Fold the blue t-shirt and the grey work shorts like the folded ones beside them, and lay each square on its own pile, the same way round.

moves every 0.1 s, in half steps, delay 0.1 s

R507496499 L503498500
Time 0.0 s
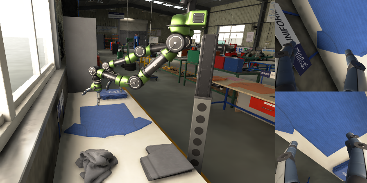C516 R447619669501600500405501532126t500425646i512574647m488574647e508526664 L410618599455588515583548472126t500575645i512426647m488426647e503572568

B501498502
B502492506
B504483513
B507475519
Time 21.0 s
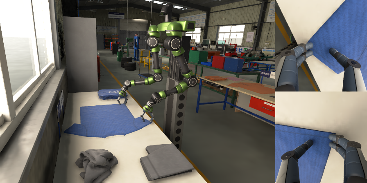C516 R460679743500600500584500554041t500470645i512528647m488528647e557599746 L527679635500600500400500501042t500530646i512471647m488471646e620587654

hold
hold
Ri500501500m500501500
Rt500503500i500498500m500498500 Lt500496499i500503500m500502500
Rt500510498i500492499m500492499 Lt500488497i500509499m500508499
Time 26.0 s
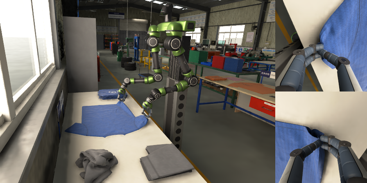C516 R458671742500600500584500554000t500494641i512506644m488505644e558599746 L525669635500600500400500501000t500499639i512498643m488497643e622586655

L500494500
R500498500
hold
hold
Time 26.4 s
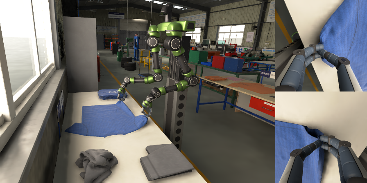C516 R458670742500600500584500554000t500494641i512506644m488505644e558599746 L525668635500600500400500501000t500499639i512498643m488497643e622586655

R499496498 L493490498
R496492498 L487478497
R493490498 L479466494
R493488498 L475460492
R490488498 L470456491
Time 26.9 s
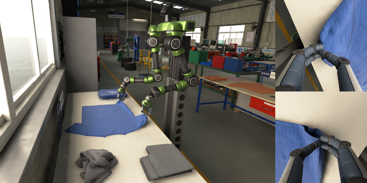C516 R458669742500600500584500554000t500494641i512506644m488505644e557599746 L524665634500600500400500501000t500499639i512498643m488497643e622586655

R490488498 L467454491
R487488497 L463454489i500515492
R487486497 L459454487
R485486497 L452454485
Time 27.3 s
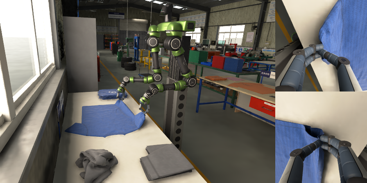C516 R456667742500600500584500554000t500494641i512506644m488505644e555600746 L518657633500600500400500501000t500499639i512498643m488497643e617589654

R483486496 L449456485t500483490m500516492
R482488494 L442456483t500483489
R479488494 L436458482
R476488493 L429460480t500483489i500516491m500517491
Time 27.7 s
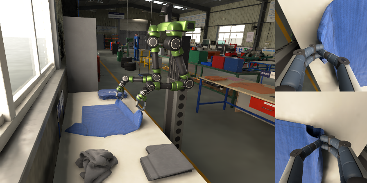C516 R453665741500600500584500554000t500494641i512506644m488505644e553600746 L509650630500600500400500501000t500499639i512498643m488497643e609593652

R475488492 L424462480
R474490493 L418464476
R472490492 L413466476
R471492493 L412472474
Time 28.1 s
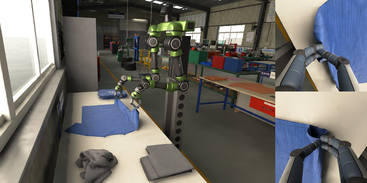C516 R449664740500600500584500554000t500494641i512506644m488505644e549601747 L497644627500600500400500501000t500499640i512498643m488497643e595598648

R471494493 L410478476
R471496493 L412490474
R472498492 L412500474
R472502492 L412512474
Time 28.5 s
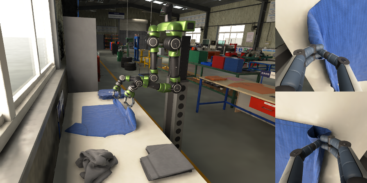C516 R444663738500600500584499554000t500494641i512506644m488505644e544601747 L482642623500600500400500501000t500499640i512498643m488497643e580601644

R472504492 L412520474
R472506492 L413528476
R472508492 L416532476
R475510492 L421534477
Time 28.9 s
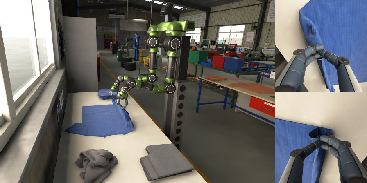C516 R439664737500600500584500554000t500494641i512506644m488505644e539601747 L468645618501600500400501501000t500499640i512498643m488497643e566601640

R476510493 L428536479
R479510494 L434538482
R479512494 L439540483
R479512494 L443542485
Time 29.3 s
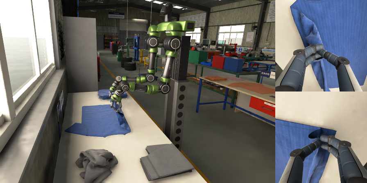C516 R435666736500600500584499554000t500494641i512506644m488505644e535601747 L456651615501600500400501501000t500499640i512498643m488497643e556600637

R482512494 L449546485
R485512494 L453546487
R486512496 L457546489
R486512496 L463546489
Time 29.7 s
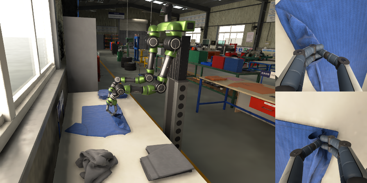C516 R432668735500600500584499554000t500494641i512506644m488505644e532601747 L448659613501600500400501501000t500499640i512498643m488497643e547598635

R487514497 L467544491
R490512498 L470542491
R492510499 L474536493
R494506499 L483526496
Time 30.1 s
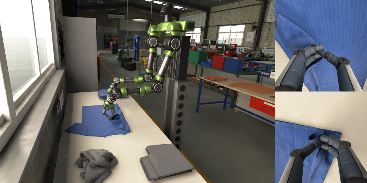C516 R430670734501600500584499554000t500494641i512506644m488505644e530601747 L442666611500600500400500501000t500499640i512498643m488497643e541596633

hold
hold
hold
hold
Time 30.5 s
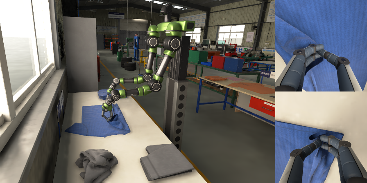C516 R429671734500600500584500554000t500494641i512506644m488505644e529601747 L440669611500600500400500501000t500499640i512498643m488497643e539595633

hold
hold
L503498500
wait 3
L503498500
hold
hold
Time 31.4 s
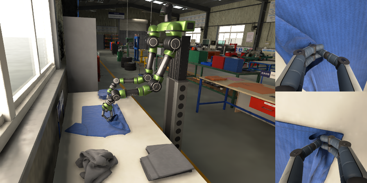C516 R429671734500600500584500554000t500494641i512506644m488505644e529601747 L440669611500600500400500501000t500499640i512498643m488497643e540595633

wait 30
R497500500 L496500498
R494504499 L488504495
R489506499 L478508492
R486508499 L471510490
R482510497 L465514490
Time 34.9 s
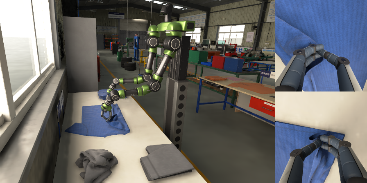C516 R428672734500600500584500554000t500494641i512506644m488505644e527601747 L437670610500600500400500501000t500499640i512498643m488497643e536594632

R480510498 L461514488
R480510498 L461516488
R480510498 L460514486
R480510498 L463514486
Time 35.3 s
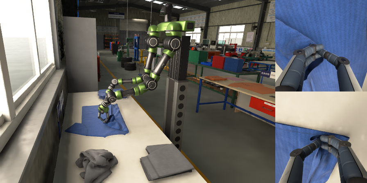C516 R424674734500600500584500554000t500494641i512506644m488505644e524600746 L431673608500600500400500501000t500499640i512498643m488497643e528589630

R483510498 L464512488
R486510499 L470512491
R489506499 L475508492
R492504499
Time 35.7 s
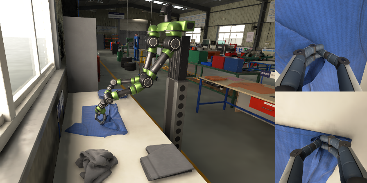C516 R421676733500600500584500554000t500494641i512506644m488505644e520599746 L425675606500600500400500501000t500499640i512498643m488497643e519584627

L493502498
hold
hold
R503498500
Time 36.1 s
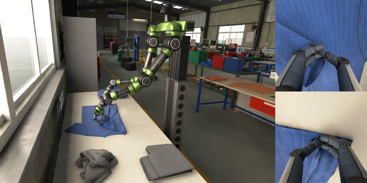C516 R421676733500600500584500554000t500494641i512506644m488505644e520599746 L424675606500600500400500501000t500499640i512498643m488497643e517582627

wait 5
L506494501
R506492501 L510482502
R508488501 L517468504
R513482503 L526456507
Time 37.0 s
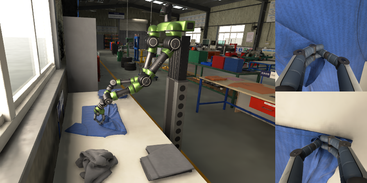C516 R421676733500600500584500554000t500494641i512506644m488505644e520599746 L424675606500600500400500501000t500499640i512498643m488497643e518583627

R515478503 L535446510
R519474505 L543438511
R519470505 L547432513
R525470505 L551428515
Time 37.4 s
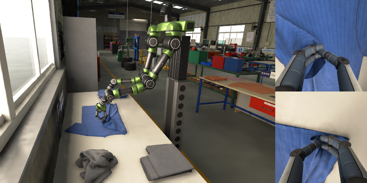C516 R423673734500600500584500554000t500494641i512506644m488505644e523600746 L429667607500600500400500501000t500499640i512498643m488498643e527589629

R525468505 L558426517
R529466507 L564424518
R532464507 L571422520
R538462508 L579414523
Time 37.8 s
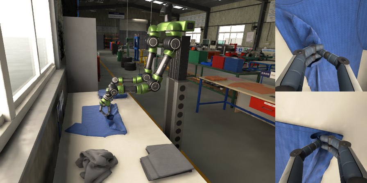C516 R426668735500600500584500554000t500494641i512506644m488505644e527601747 L437656610500600500400500501000t500499640i512498643m488498643e538595633

R540458508 L587408524
R543456508 L594408526
R544458510 L600416527
R546470512 L601438528
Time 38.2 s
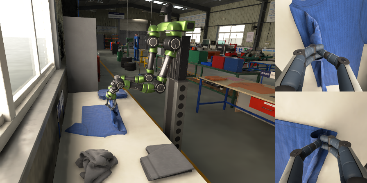C516 R432662736500600500584500554000t500494641i512506644m488505644e534601747 L450642613499600500400499501000t500499640i512498643m488498643e550599636

R546482512 L600462527
R544494510 L596486525
R543504508 L593504525
R543512508 L587518524
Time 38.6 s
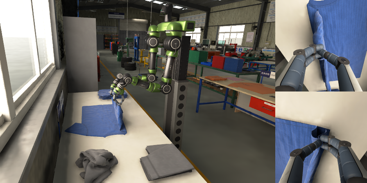C516 R440658738500600500584500554000t500494641i512506644m488505644e542601747 L467634618500600500400500501000t500499640i512498643m488498643e567601641

R540516508 L584524524
R539516509 L579526523
R536516509 L575526521
R533516509 L571528520
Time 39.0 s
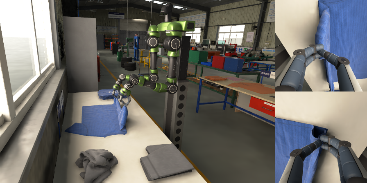C516 R446661739500600500584500554000t500494641i512506644m488505644e548601747 L480638622500600500400500501000t500499640i512498643m488498643e581601644

R532516507 L566526518
R529514507 L561526517
R526514507 L557526515
R524512507 L550524513
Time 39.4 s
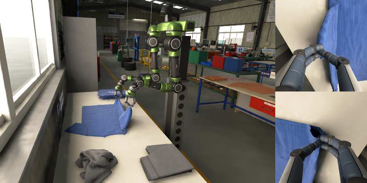C516 R451663740500600500584500554000t500494641i512506644m488505644e552600747 L490642625500600500400500501000t500499640i512498643m488498643e591599647

R518512506 L540520511
R507506502 L517508504
R493498498 L493498498
R479492494 L471490493
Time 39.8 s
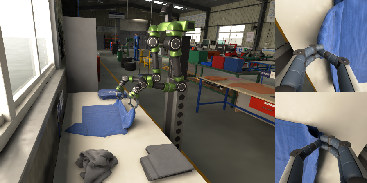C516 R453665741500600500584500554000t500494641i512506644m488505644e553600746 L496645626500600500400500501000t500499640i512498643m488498643e596598648

R471490490 L457486489
R467490491 L449484485
R465490490 L445486483
R467492491 L442490483
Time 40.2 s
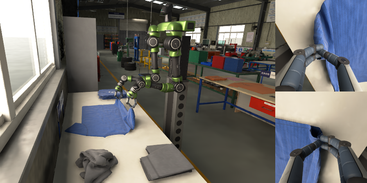C516 R449664740500600500584500554000t500494641i512506644m488505644e549601747 L489643624500600500400500501000t500499640i512498643m488498643e588600646

R468496490 L439492483
R470498491 L435498481
R471500493 L429506480
R471502493 L427514480
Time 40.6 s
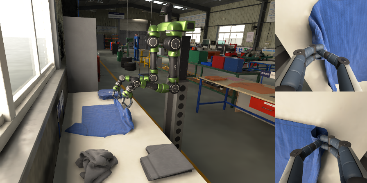C516 R444663738500600500584499554000t500494641i512506644m488505644e545601747 L480643622500600500400500501000t500499640i512498643m488498643e580601644

R474504493 L425520479
R474506493 L425526479
R476508493 L425530479
R476508493 L428534479
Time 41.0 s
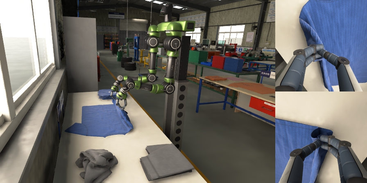C516 R439664737500600500584500554000t500494641i512506644m488505644e539601747 L467646618501600500400501501000t500499640i512498643m488498643e565601640

R475510495 L429538480
R475512495 L431546482
R475516495 L431552482
R476518493 L435560484
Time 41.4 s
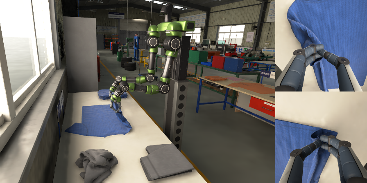C516 R435666736500600500584500554000t500494641i512506644m488505644e535601747 L455653615501600500400501501000t500499640i512498643m488498643e554599637

R478520495 L439562483
R481522495 L449562485
R482522497 L457558489
R486522499 L470554491
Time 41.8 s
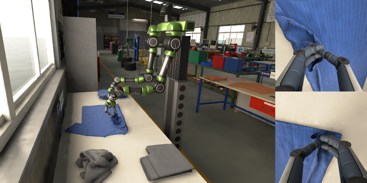C516 R431670735500600500584500554000t500494641i512506644m488505644e531601747 L445663612501600500400501501000t500499640i512498643m488498643e544597634

R486520499 L478548495
R489518499 L485540494
R492518499 L489534496
R493518501 L493530498
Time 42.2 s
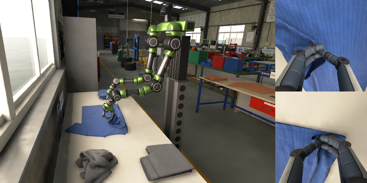C516 R428673735500600500584499554000t500494641i512506644m488505644e528601747 L441671611500600500400500501000t500499640i512498643m488498643e539595633

R493516501 L497524500
L500516500
hold
hold
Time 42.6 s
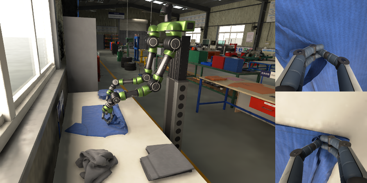C516 R427676735500600500584500554000t500494641i512506644m488505644e526600747 L440675611500600500400500501000t500499640i512498643m488498643e538594633

hold
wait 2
R499500498 L496498498
R495500497t500516491i500487494m500487494 L493498498t500488493i500511494m500512494
R489498496t500502499i500500499m500500499 L489498496t500504501i500497500m500498500
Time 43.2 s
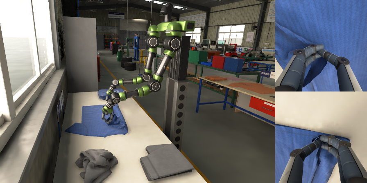C516 R427676735500600500584500554000t500494641i512506644m488505644e526600747 L440675611500600500400500501000t500499640i512498643m488498643e537594632

R489498496t500491503i500509502m500509502 L489498496t500513505i500491503m500491503
R487498497t500482504i500516503m500517503 L488498495t500524506i500481503m500481503
R489498496t500486504i500512503m500513503 L488498495t500513505i500491503m500491503
R489498496t500486502i500513501m500514501 L489498496t500513502i500488501m500488501
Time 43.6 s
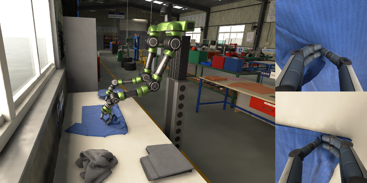C516 R425676734500600500584500554017t500483644i512516646m488516646e524600747 L438675610500600500400500501012t500515645i512486646m488486646e535593632

R489498496t500495500i500505500m500505500 L489500496t500504500i500496500m500496500
R489498496t500492500i500508500m500508500 L489498496t500512500i500488500m500488500
R489496496 L489494496i500490500
R492480496 L493480498
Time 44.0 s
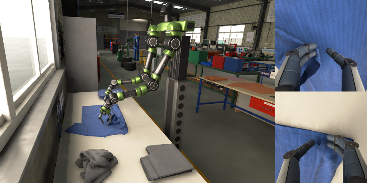C516 R423676733500600500584500554036t500473645i512526646m488526647e522600746 L436675609500600500400500501032t500525646i512476647m488476647e532592631

R496460498 L497460500
R500436500i500501500 L500436500
R503418500 L503418500
R503408500 L503408500
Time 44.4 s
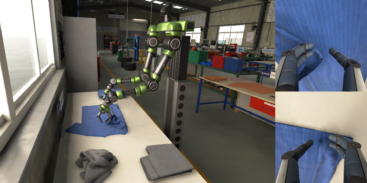C516 R422670733500600500584500554042t500470645i512528647m488529647e522600746 L435669609500600500400500501042t500530646i512471647m488471647e534593631

R503406500 L503406500
R503414500 L503414500
R503428500 L502428499
R503450500 L503450500
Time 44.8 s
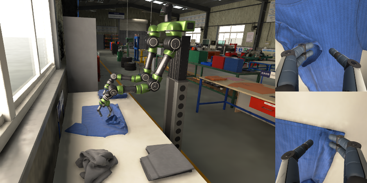C516 R422655733500600500584500554042t500470645i512529647m488529647e523600746 L435655609500600500400500501042t500530646i512471647m488471647e536594632

hold
L503488500
hold
hold
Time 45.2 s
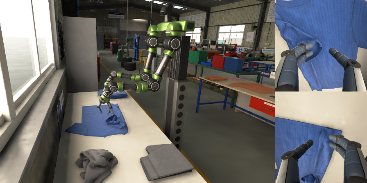C516 R422651733500600500584500554042t500470645i512529647m488529647e523600746 L435650609500600500400500501042t500530646i512471647m488471647e536594632

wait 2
L504498499t500499500i500501500m500501500
L516500497500502500500t500491500i500510500m500510500
L533500496500504500500t500488500i500512500m500512500
L547502495500506500500t500488500i500512500m500512500
